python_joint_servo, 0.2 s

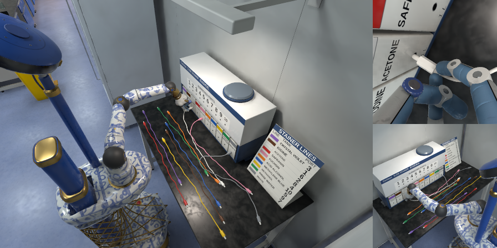R joints -71 75 -84 76 -107 -60 2, 641 301 900, 47 -4 -88, -88 8 -47, 16, tips 0 28 100, 9 5 145, -8 6 145. Torso joints 481. Base. Camera 114 -739 1892, 31 64 -70, 88 -47 -3
arm.servo_j([-1.244, 1.308, -1.461, 1.331, -1.861, -1.042, 0.031])
arm.gripper.move(0.016)
arm.move_thumb(0.000, 0.028, 0.100)
arm.move_index(0.009, 0.005, 0.145)
arm.move_middle(-0.008, 0.006, 0.145)
torso.move(0.481)
base.move(0.000, 0.000, 0.000)

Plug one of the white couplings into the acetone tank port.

arm.servo_j([-1.272, 1.312, -1.475, 1.366, -1.848, -1.044, 0.019])
arm.gripper.move(0.000)
arm.move_index(-0.005, 0.001, 0.137)
arm.move_middle(0.005, 0.000, 0.137)
